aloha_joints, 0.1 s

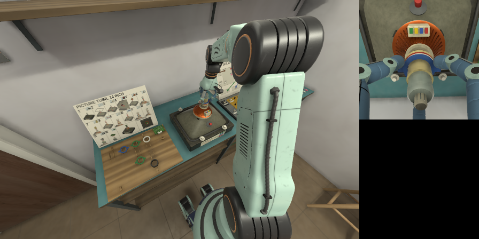R joints 26 21 89 5 62 -88, 456 -215 263, -1 2 -100, 50 87 1, 48, tips 0 -32 147, 28 16 147, -28 16 147. Torso joints 236. Base. Camera 42 175 739, 56 -29 -77, -46 -89 0
[0.447, 0.364, 1.555, 0.093, 1.091, -1.536, 0.34, 0.000, -0.032, 0.147, 0.028, 0.016, 0.147, -0.028, 0.016, 0.147, 0.236, 0.000, 0.000, 0.000]

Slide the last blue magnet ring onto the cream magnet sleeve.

[0.448, 0.358, 1.541, 0.093, 1.111, -1.535, 0.34, 0.000, -0.033, 0.147, 0.029, 0.016, 0.147, -0.028, 0.016, 0.146, 0.236, 0.000, 0.000, 0.000]
